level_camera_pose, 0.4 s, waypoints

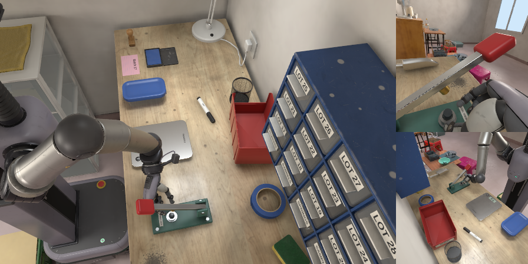R -72 849 271, 56 74 -37, -55 0 -84, 17, tips 13 19 104, 13 60 106, 6 36 62, -8 34 55. Camera 909, 2 84 54, 100 -3 0
R482712318556574463445500416017t500500500i500500500m500500500r500500500

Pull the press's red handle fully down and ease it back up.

R482701323528595483457496410018
